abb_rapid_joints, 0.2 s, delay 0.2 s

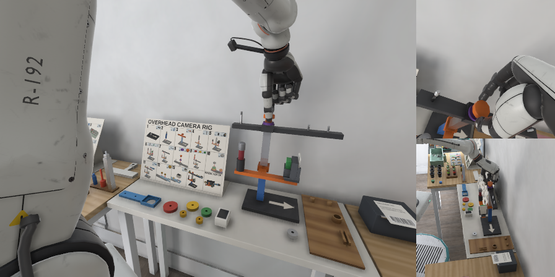R joints 0 7 91 -9 52 -22, 688 35 365, 0 0 -100, 99 10 0, 15, tips 15 41 177, 28 91 178, 10 63 99, -14 58 89, -31 58 80. Torso joints 472. Camera 74 -211 481, 72 62 -31, 65 -76 1
MoveAbsJ [-0.1,7.4,90.9,-9.1,52.4,-21.8], vmax, fine, tool0;
g_MoveTo 15.4;
Set_thumb [15.4,40.6,177.1];
Set_index [28.4,91.2,178.3];
Set_middle [9.6,63.4,98.7];
Set_ring [-13.9,57.7,88.6];
Set_little [-30.8,57.8,79.6];
Set_torso [472.0];

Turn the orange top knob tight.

MoveAbsJ [-0.2,7.4,90.9,-9.3,52.5,-21.7], vmax, fine, tool0;
g_MoveTo 21.0;
Set_thumb [21.2,35.6,176.7];
Set_index [21.9,96.2,177.8];
Set_middle [9.6,63.3,98.8];
Set_ring [-14.0,57.6,88.6];
Set_little [-30.5,57.8,79.8];
